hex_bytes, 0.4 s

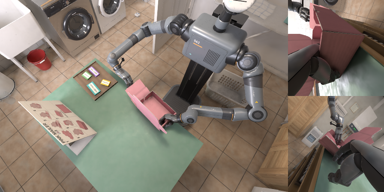R -129 1070 611, 21 89 -41, 64 -44 -63, 34, tips 17 22 123, 26 72 125, 6 73 124, -15 73 121. L 139 1096 281, -42 76 -49, 72 -4 -69, 3, tips 13 -40 122, 25 -60 123, 6 -61 124, -14 -61 121. Base. Camera 1124, -1 91 42, 100 1 0

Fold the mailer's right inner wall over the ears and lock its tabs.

7B1B3671D8008008009FE8017E28017FB81080380080C809800800800800800800800800800FFF800800800800800800800800800800800800800800800
